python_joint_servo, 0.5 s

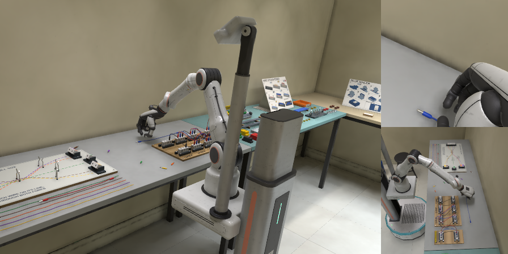R joints 20 31 93 32 30 -49, 745 -148 32, 2 17 -98, 99 -11 0, 6, tips 24 47 155, 25 87 157, 9 62 105, -14 57 94, -31 56 84. Torso joints 414. Base. Camera -766 1263 785, 61 -73 -31, -74 -66 12
arm.servo_j([0.348, 0.549, 1.621, 0.553, 0.521, -0.854])
arm.gripper.move(0.006)
arm.move_thumb(0.024, 0.047, 0.155)
arm.move_index(0.025, 0.087, 0.157)
arm.move_middle(0.009, 0.062, 0.105)
arm.move_ring(-0.014, 0.057, 0.094)
arm.move_little(-0.031, 0.056, 0.084)
torso.move(0.414)
base.move(0.000, 0.000, 0.000)

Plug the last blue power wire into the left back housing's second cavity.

arm.servo_j([0.346, 0.545, 1.628, 0.555, 0.518, -0.852])
arm.move_index(0.025, 0.086, 0.156)
arm.move_ring(-0.014, 0.057, 0.093)
arm.move_little(-0.030, 0.056, 0.084)
